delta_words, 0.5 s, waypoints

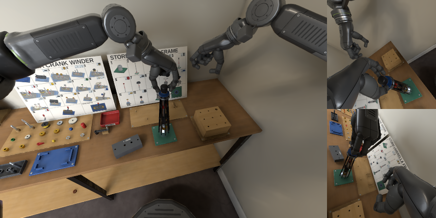R 152 276 435, 0 100 0, -85 0 52, 20, tips 17 22 107, 17 72 108, 7 44 74, -10 40 66, -22 39 60. L 1 289 357, 0 100 -1, -96 -1 -27, 28, tips 15 -26 124, 24 -68 125, 6 -69 125, -10 -42 58, -22 -41 53. Base. Head 1 44. Camera 593, 0 74 67, 100 0 0

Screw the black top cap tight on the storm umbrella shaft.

R right 0 open 1t500500500i500500500m500500499r500500500l500500500 L right 1 up 1 ccw 55 open 2t500501500i500500500m500499500r500501506l500501505 B500500500 E499500
